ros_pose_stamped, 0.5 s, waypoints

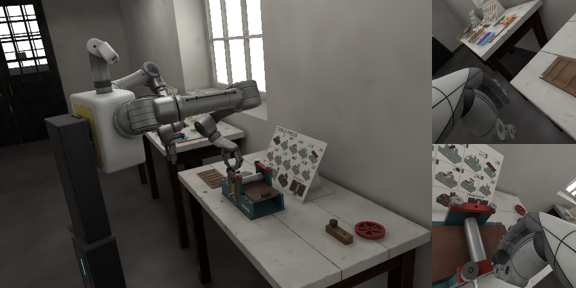R 530 -140 207, 0 -4 -100, 50 -86 3, 23, tips 15 31 133, 25 70 135, 6 71 135, -11 64 132. L 453 279 162, 0 0 -100, -51 -86 0, 38, tips 14 -24 134, 25 -78 136, 6 -78 136, -11 -78 131. Base. Camera -386 -1289 794, 56 77 -31, 78 -61 -11
right_pose: {position: {x: 0.5301, y: -0.1397, z: 0.2073}, orientation: {x: 0.965, y: 0.261, z: -0.007, w: 0.019}}
right_gripper: {position: 0.0233}
right_thumb: {thumb_x: 0.0154, thumb_y: 0.0309, thumb_z: 0.1334}
right_index: {index_x: 0.0248, index_y: 0.0700, index_z: 0.1353}
right_middle: {middle_x: 0.0059, middle_y: 0.0707, middle_z: 0.1353}
right_ring: {ring_x: -0.0113, ring_y: 0.0640, ring_z: 0.1315}
left_pose: {position: {x: 0.4533, y: 0.2786, z: 0.1623}, orientation: {x: -0.964, y: 0.265, z: -0.002, w: 0.001}}
left_gripper: {position: 0.0378}
left_thumb: {thumb_x: 0.0142, thumb_y: -0.0237, thumb_z: 0.1340}
left_index: {index_x: 0.0246, index_y: -0.0776, index_z: 0.1356}
left_middle: {middle_x: 0.0064, middle_y: -0.0777, middle_z: 0.1355}
left_ring: {ring_x: -0.0111, ring_y: -0.0783, ring_z: 0.1315}
base: {forward: 0.0000, left: 0.0000, turn_left: 0.000}

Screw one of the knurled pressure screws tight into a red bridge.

right_pose: {position: {x: 0.5126, y: -0.1418, z: 0.2064}, orientation: {x: 0.966, y: 0.260, z: -0.003, w: 0.005}}
right_gripper: {position: 0.0254}
right_thumb: {thumb_x: 0.0154, thumb_y: 0.0298, thumb_z: 0.1334}
right_index: {index_x: 0.0248, index_y: 0.0711, index_z: 0.1354}
right_middle: {middle_x: 0.0059, middle_y: 0.0717, middle_z: 0.1353}
right_ring: {ring_x: -0.0113, ring_y: 0.0655, ring_z: 0.1315}
left_pose: {position: {x: 0.4535, y: 0.2790, z: 0.1622}, orientation: {x: -0.964, y: 0.265, z: -0.002, w: 0.001}}
left_gripper: {position: 0.0380}
left_thumb: {thumb_x: 0.0144, thumb_y: -0.0237, thumb_z: 0.1340}
left_middle: {middle_x: 0.0067, middle_y: -0.0783, middle_z: 0.1348}
left_ring: {ring_x: -0.0111, ring_y: -0.0788, ring_z: 0.1314}
